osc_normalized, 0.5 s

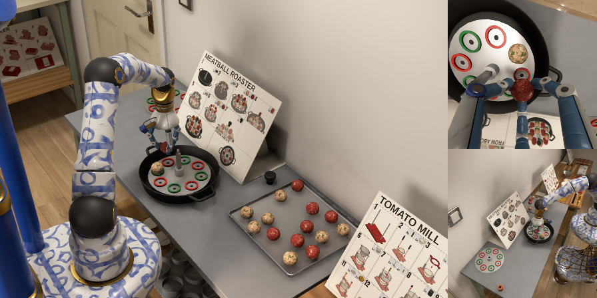R 453 341 94, -1 1 -100, 28 96 0, 34, tips 0 -26 146, 22 12 146, -22 12 146. Base. Camera -266 -990 1235, 46 65 -61, 81 -58 0

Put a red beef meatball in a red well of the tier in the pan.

[0.010, 0.002, -0.144, 0.000, 0.000, 0.000, 0.74, 0.000, 0.000, 0.000, 0.000, 0.000, 0.000, 0.000, 0.000, 0.000, 0.000, 0.000, 0.000]
